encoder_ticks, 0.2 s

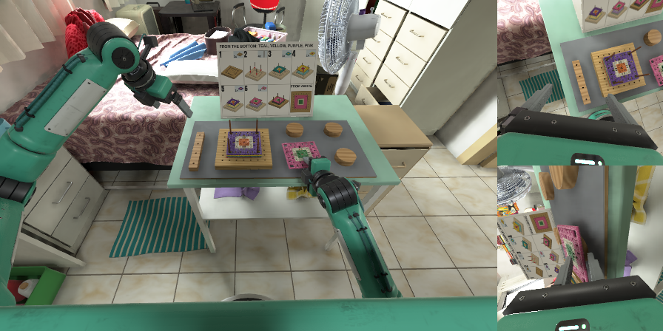R joints 3 16 -15 128 -1 -66 -70, 580 -206 40, 88 8 -47, -47 -4 -88, 30. L joints 67 41 -46 105 67 -98 -155, 648 214 221, 39 -19 -90, -43 -90 1, 108. Torso joints 530. Base. Camera 133 -1 558, 65 -1 -76, -2 -100 0
2080,2233,1876,3500,2038,1301,1247,30,2815,2514,1522,3245,2811,932,285,108,530,0,0,2048

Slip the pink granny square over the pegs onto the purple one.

2082,2233,1876,3499,2039,1302,1247,30,2815,2514,1523,3246,2811,932,286,108,530,0,0,2048
